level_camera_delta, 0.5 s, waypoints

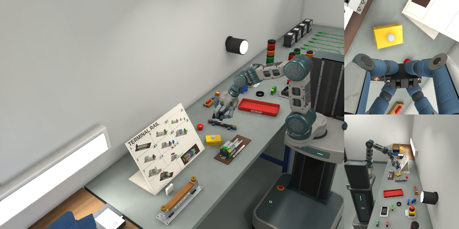R 168 1025 1481, -42 89 17, -54 -40 74, 21, tips 0 -20 156, 20 0 155, 0 20 155, -20 0 155. Base. Camera 2015, -5 56 83, 100 9 0

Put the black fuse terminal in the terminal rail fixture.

R500500500500500500485t500517492i473498484m500474484r527498484 B468500501
